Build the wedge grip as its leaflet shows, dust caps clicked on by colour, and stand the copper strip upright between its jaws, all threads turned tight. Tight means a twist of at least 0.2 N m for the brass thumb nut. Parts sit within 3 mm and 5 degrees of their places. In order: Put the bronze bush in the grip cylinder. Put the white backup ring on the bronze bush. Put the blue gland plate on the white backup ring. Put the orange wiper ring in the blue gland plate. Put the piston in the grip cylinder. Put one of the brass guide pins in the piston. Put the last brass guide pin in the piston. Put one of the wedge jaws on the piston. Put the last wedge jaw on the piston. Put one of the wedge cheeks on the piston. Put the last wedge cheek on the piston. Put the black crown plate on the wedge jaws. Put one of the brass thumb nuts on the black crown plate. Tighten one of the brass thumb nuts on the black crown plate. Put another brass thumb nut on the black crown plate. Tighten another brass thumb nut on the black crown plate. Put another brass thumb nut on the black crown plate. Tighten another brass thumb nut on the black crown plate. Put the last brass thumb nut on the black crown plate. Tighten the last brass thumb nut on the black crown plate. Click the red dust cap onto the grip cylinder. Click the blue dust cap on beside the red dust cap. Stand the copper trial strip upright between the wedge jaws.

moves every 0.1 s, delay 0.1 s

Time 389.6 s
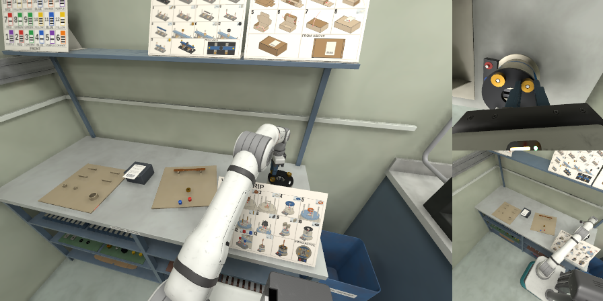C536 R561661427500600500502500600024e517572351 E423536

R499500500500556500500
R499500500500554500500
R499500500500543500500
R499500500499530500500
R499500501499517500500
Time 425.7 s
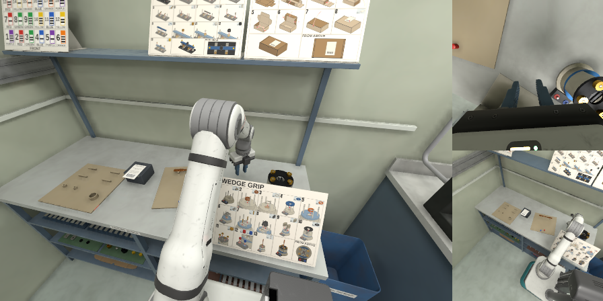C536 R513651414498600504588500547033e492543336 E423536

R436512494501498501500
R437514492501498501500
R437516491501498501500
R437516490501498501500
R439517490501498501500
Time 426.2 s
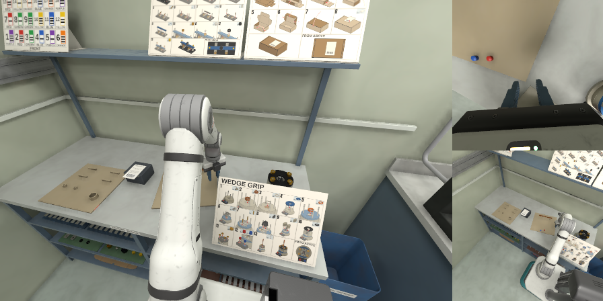C536 R479657410498600505586500550033e477540336 E423536

R444521491501498501500
R452528492501498501500
R465536494
R478539495
R489533498
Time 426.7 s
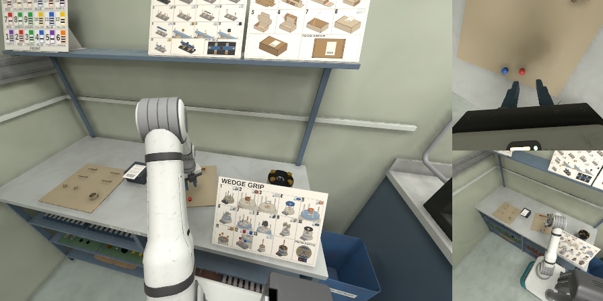C536 R452673406497600507585499553033e463546342 E423536

R496523500
R500511500
hold
hold
R500500500
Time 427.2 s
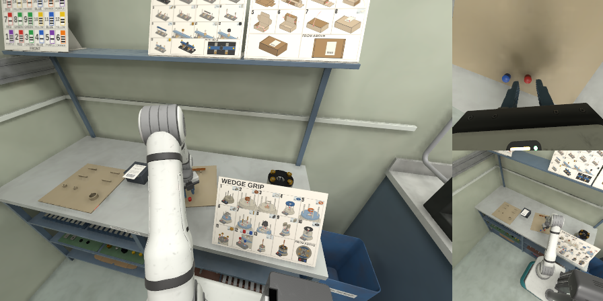C536 R450681405496600507585500553033e461550345 E423536

R500501500
R500506500
R500511500
R500516500
R500517500
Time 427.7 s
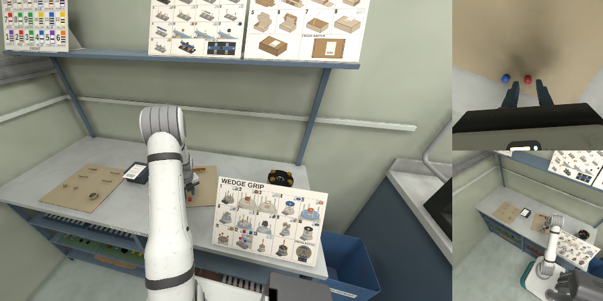C536 R450684405496600507585500553033e461552348 E423536

R500516500
R500512500
R500507499
hold
R500500500
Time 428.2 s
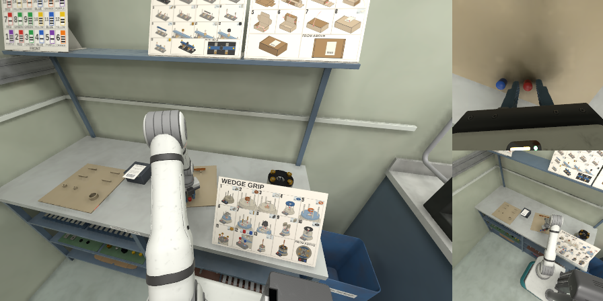C536 R450691405496600507585500553033e460556350 E423536

hold
R500500500500500500476
hold
hold
hold
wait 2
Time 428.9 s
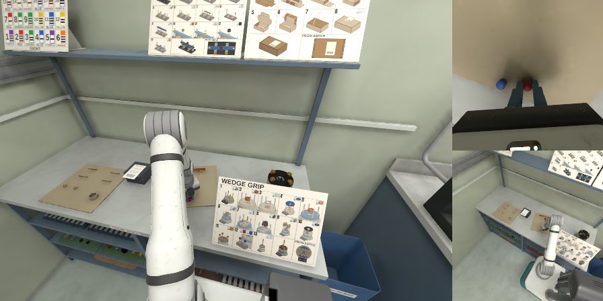C536 R450691405496600507585500553017e460556350 E423536

R500498500
R500491501
R500482501
R500465500
R501450499
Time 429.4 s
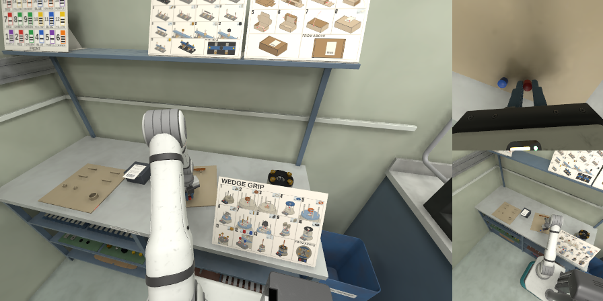C536 R450687405496600507585500553017e461553348 E423536

R502439500
R506437501
R521446505500504500500
R538458508500509500500
R554477509499513500500
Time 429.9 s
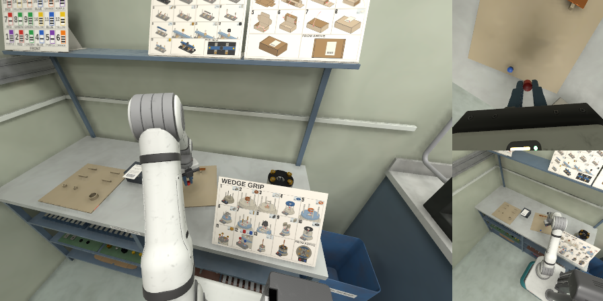C536 R456656407496600508587499550017e468537332 E423536

R563491508499514500500
R566499505500513500500
R567499501500512500500
R567498497500513499500
R567498494500515499500
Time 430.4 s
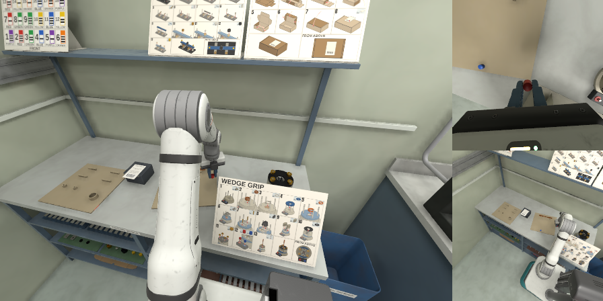C536 R485652409497600508595501530017e479537331 E423536

R566499491500516499500
R566499489500515499500
R565499488500514499500
R565498487500513499500
R565498486500513500500
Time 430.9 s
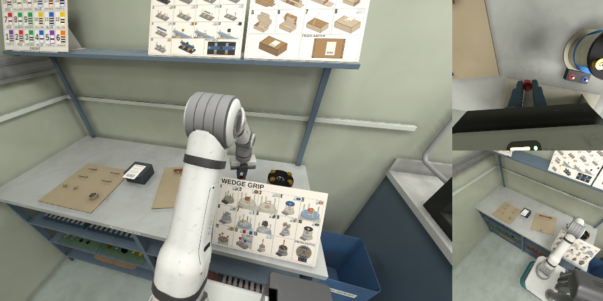C536 R520651404499600508600500504017e494538330 E423536

R564499485500513500500
R561500486500512499500
R555502488500511499500
R538513491500508499500
R521525495
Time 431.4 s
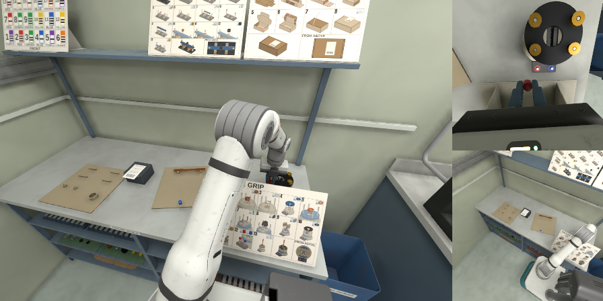C536 R555651397501600508598501480017e511543328 E423536

R507533499
R502535500
R500536500500500500500
R499535499
R499531500
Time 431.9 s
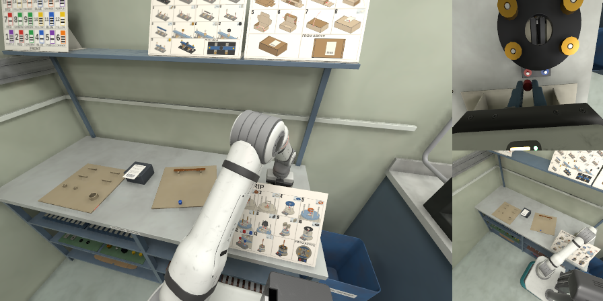C536 R558667396502600508598500478017e515550333 E423536

R500525500
R500520500
R500516500
R499509500
hold
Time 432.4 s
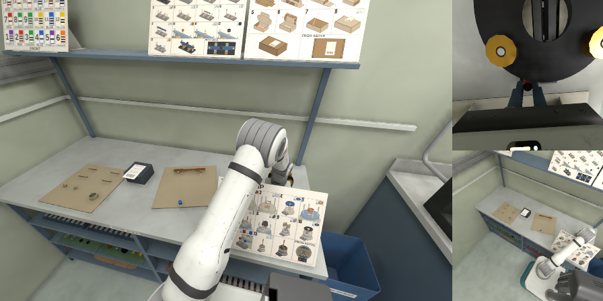C536 R558680396502600508598500478017e519556338 E423536

R500500500
hold
R500501500
R500503500
R500506500
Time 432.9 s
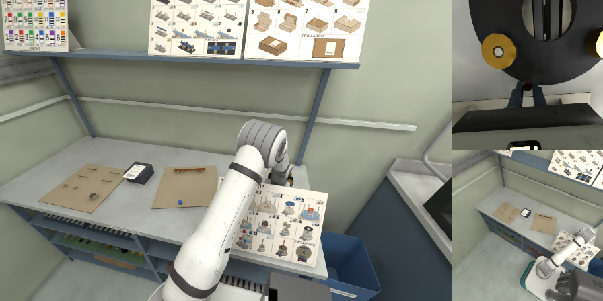C536 R558681396502600508598500478017e519557338 E423536

R501507500
R501505500
R500504500
R499504500
hold
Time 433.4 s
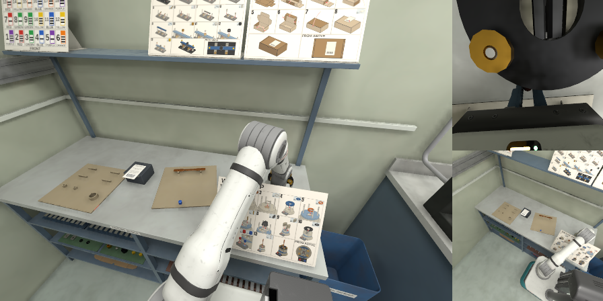C536 R558684396502600508598500478017e520559339 E423536

R500501500
hold
hold
R500503500
R500506500
R500507500
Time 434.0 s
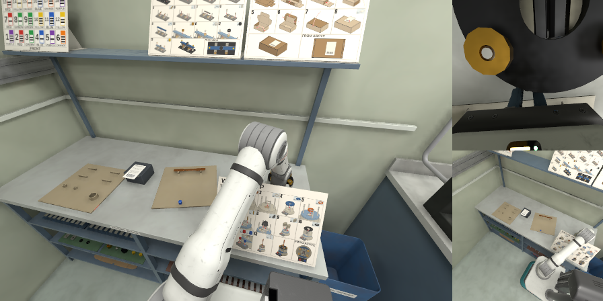C536 R558686396502600508598500478017e520560340 E423536

R500506500
R500508500
R500510500
hold
hold
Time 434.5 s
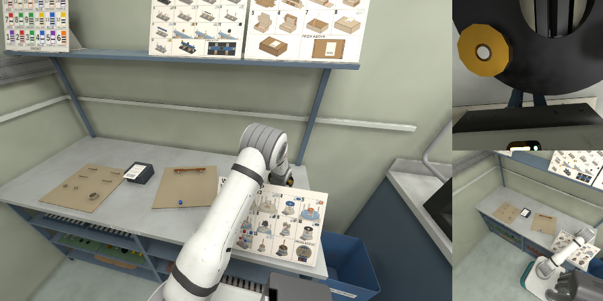C536 R559686397502600509598500478017e521560341 E423536

R500506499
R500503499
R500500499
R500498499
R500497499
hold
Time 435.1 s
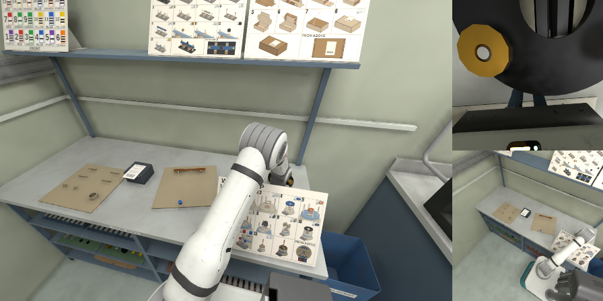C536 R558686396502600508598500478017e520560340 E423536

hold
R500497500500501500511
hold
hold
hold
hold
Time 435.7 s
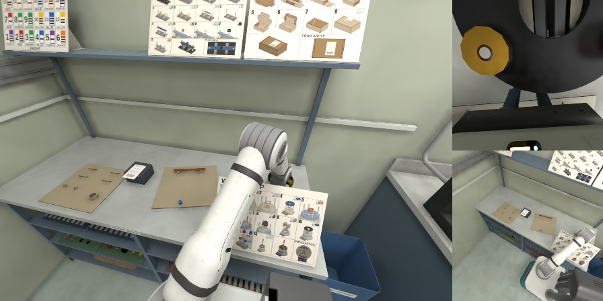C536 R558685396502600508597500478028e520560340 E423536

hold
R500491499
R500481500
R500463500
R500449500
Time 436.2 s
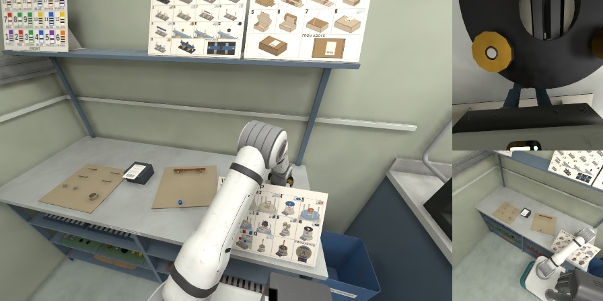C536 R558682396502600508597500478028e519557338 E423536

R500438500
R497436501499499500506
R481447508499494500500
R462464515500489500500
R446482521500485500500
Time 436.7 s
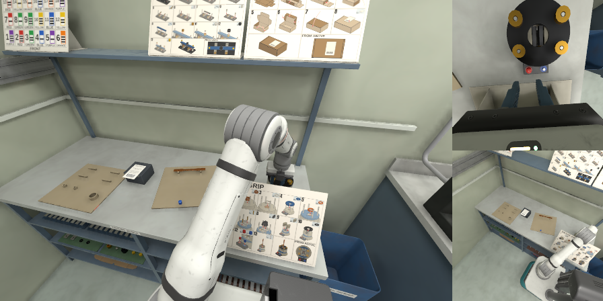C536 R555653397502600508598500481034e510544329 E423536

R440493523500483501500
R437499523499482501500
R435501521500481500500
R433503516500481500500
R433505512500482501500
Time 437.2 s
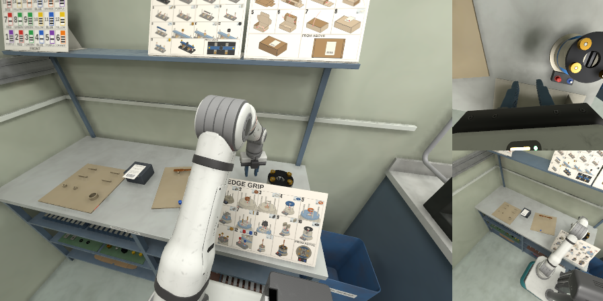C536 R521648409500600508599499515034e493539332 E423536

R434507508500482501500
R433509504500483501500
R433510499500484501500
R434513495500485500500
R435515491500486500500
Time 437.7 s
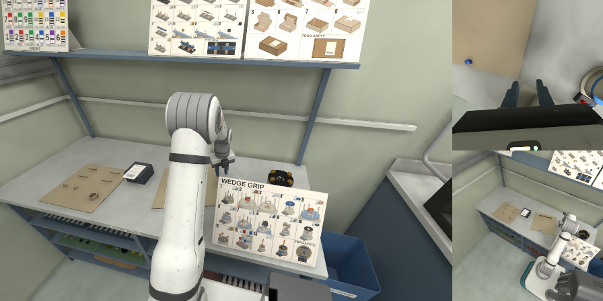C536 R489652412497600507591500542034e481539333 E423536

R435516487500486501500
R436517484500486501500
R438518483500486501500
R443523484500486501500
R450528486500486501500
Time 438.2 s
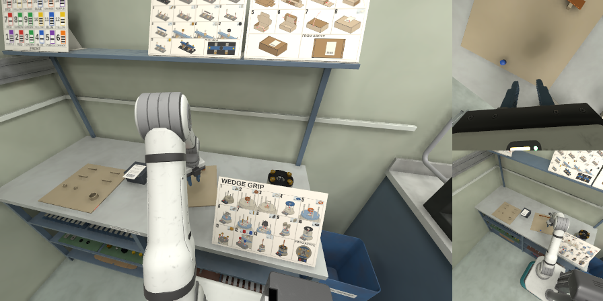C536 R453662404495600506575500566034e463540335 E423536

R463536490500491501500
R476540494
R489535497
R496524499
R499512499
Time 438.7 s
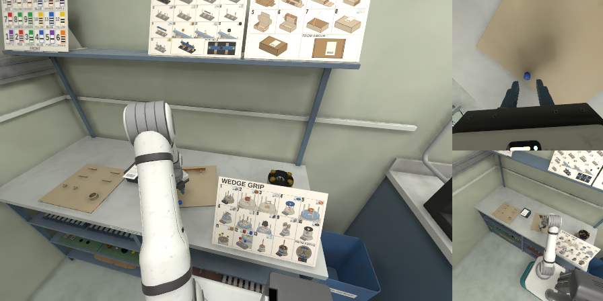C536 R438678400494600505568500574034e456547341 E423536

hold
hold
hold
R501505501
R501511501
R500516500
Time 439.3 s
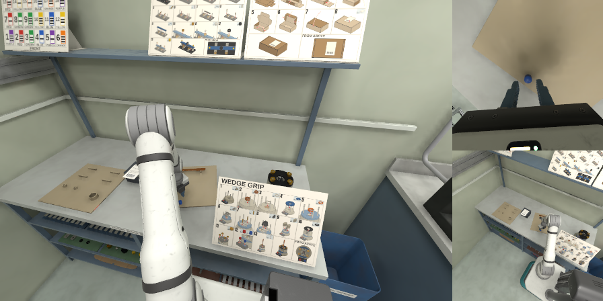C536 R438682400494600505568500573034e455549344 E423536

R500517500
R500515500
R500512500
R500507500
hold
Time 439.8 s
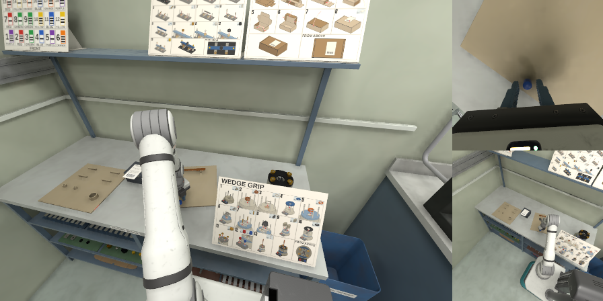C536 R438690400494600505568500573034e454554348 E423536

hold
hold
R500500500500500500475
hold
hold
hold
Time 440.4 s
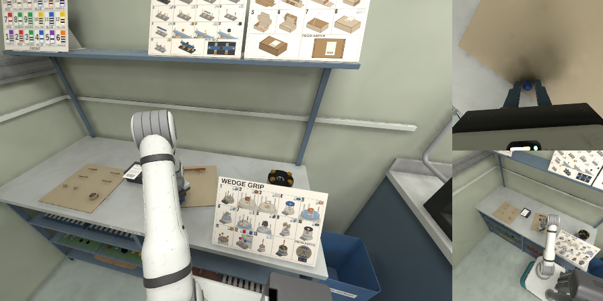C536 R438691400494600505568500573024e454555348 E423536

hold
hold
R500495500
R500487500
R500473500
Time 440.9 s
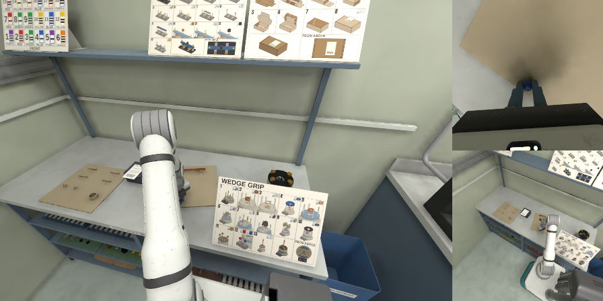C536 R438689400494600505568500573017e454554348 E423536

R500458500
R501445500
R503438501
R514441504500502499500
R531451507500507499500
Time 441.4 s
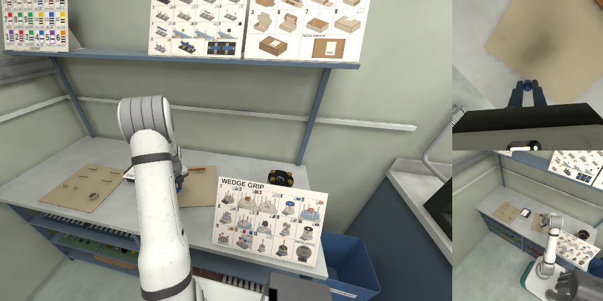C536 R440661401494600506569500573017e460539332 E423536

R547467511499511500500
R558483514499514500500
R563495515500515500500
R565499514500515500500
R565499513500515499500
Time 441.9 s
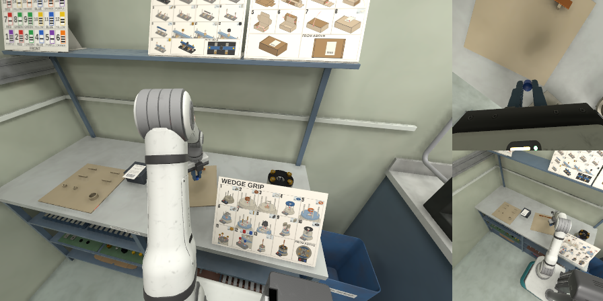C536 R466652406495600506583501556017e470536330 E423536

R566499511500515499500
R566500508500516499500
R566499505500516499500
R566499501501515499500
R565499497500515499500
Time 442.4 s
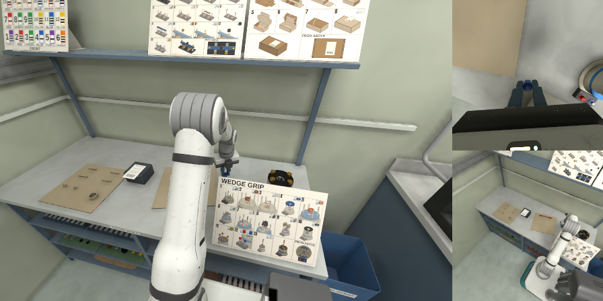C536 R501651411497600507595501531017e485539333 E423536

R565499493500515499500
R565499490500514499500
R565499485500514500500
R564499482500514500500
R563499480500514499500
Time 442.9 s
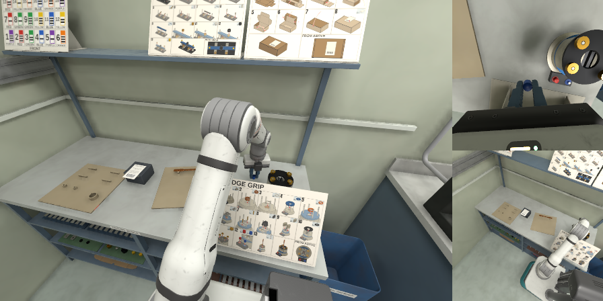C536 R535651406499600508600501505017e500542332 E423536

R562498479500514499500
R559499478500513499500
R556501479500513500500
R543508483500510500500
R526520490500506499500
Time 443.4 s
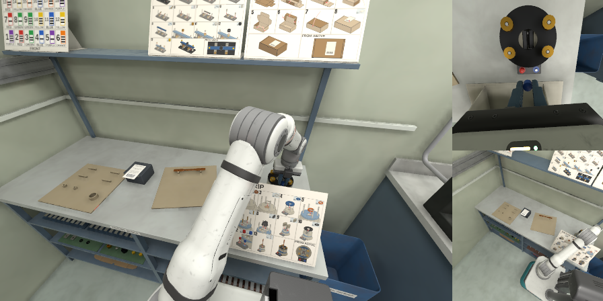C536 R566651395501600508598501481017e514545328 E423536

R511530496
R502535499
R500536500
R500536500
R499533500
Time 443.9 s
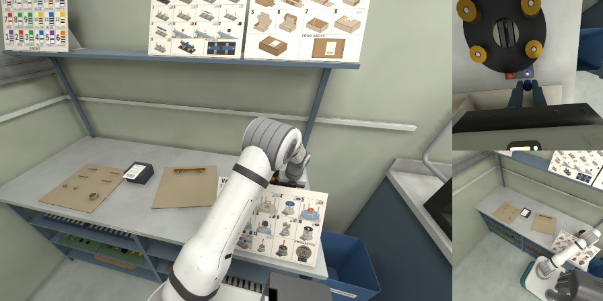C536 R571667393502600508598500478017e521552331 E423536

R499527500500500500500
R499521500
R500518500
R500513500
hold
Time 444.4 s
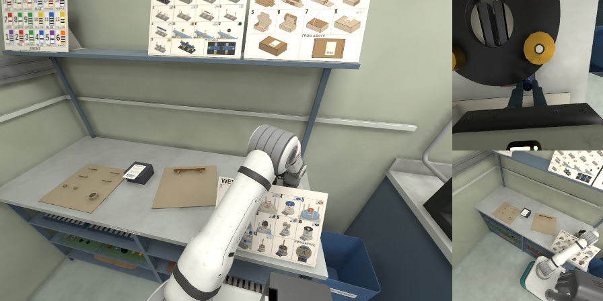C536 R571680393502600508598500478017e525560336 E423536

hold
hold
hold
R499504500
R499507500
R499507500
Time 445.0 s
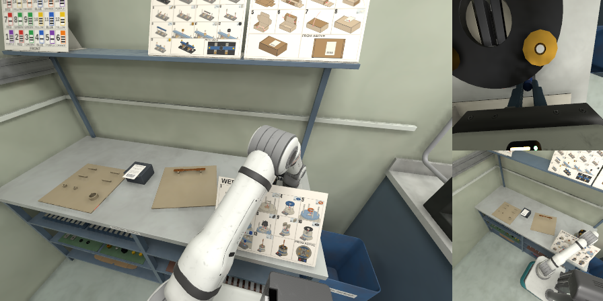C536 R571681393502600508598500478017e526560336 E423536

R500505500
R500504500
R500504500
R500503500
hold
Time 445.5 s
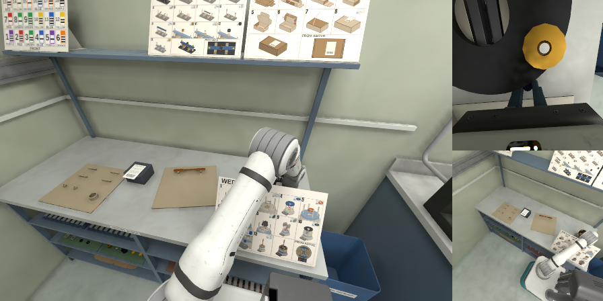C536 R571684393502600508598500478017e526562337 E423536

hold
hold
R500503500
R500506500
R500507500
R500507500
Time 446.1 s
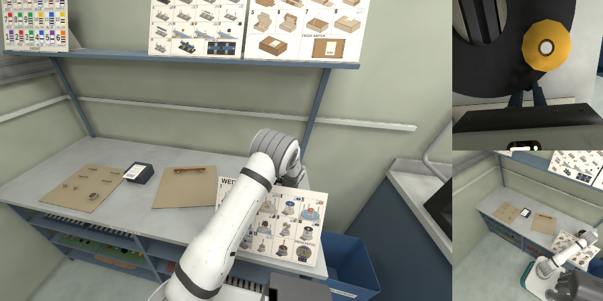C536 R571686393502600508598500478017e527563338 E423536

R500508500
R500510500
hold
hold
R499507500
R499503499
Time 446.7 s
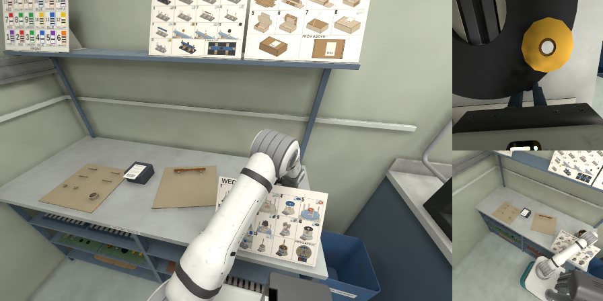C536 R571686394502600508598500478017e527563338 E423536

R499500499
R500498499
hold
hold
R499497499500500500511
hold
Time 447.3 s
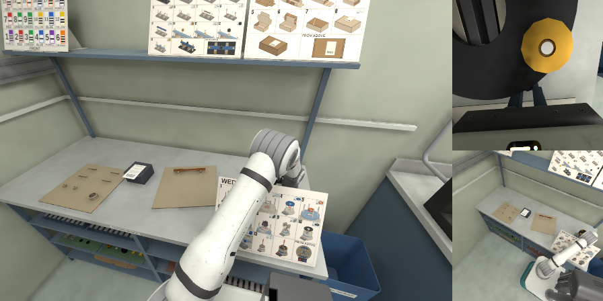C536 R571686393502600508598500478017e527563337 E423536

hold
R500499500
hold
hold
hold
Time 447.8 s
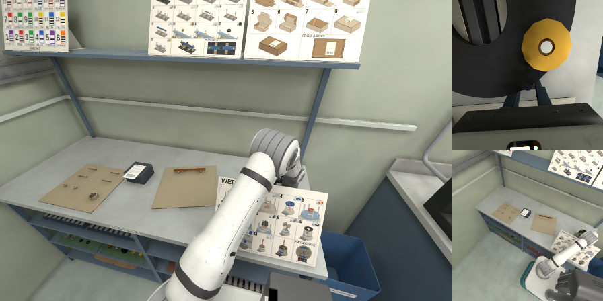C536 R571686393502600508598500478028e527563337 E423536

hold
hold
R500493500
R500484500
R500469500
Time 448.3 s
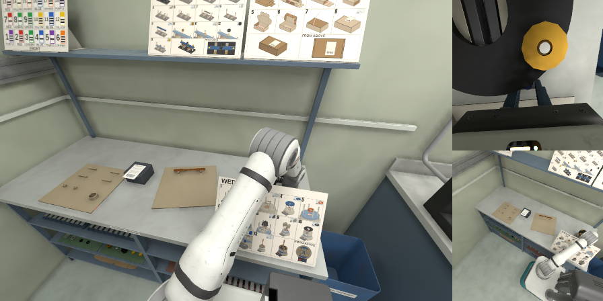C536 R571684393502600508598500478028e526562337 E423536

R499457500
R500446500
R499442501
R494444505
R485450511
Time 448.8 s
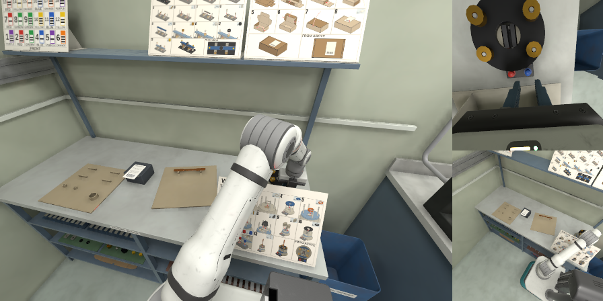C536 R570656394502600509598500478028e518548329 E423536

R474466519
R467483524
R471495521
R481498514
R492498506
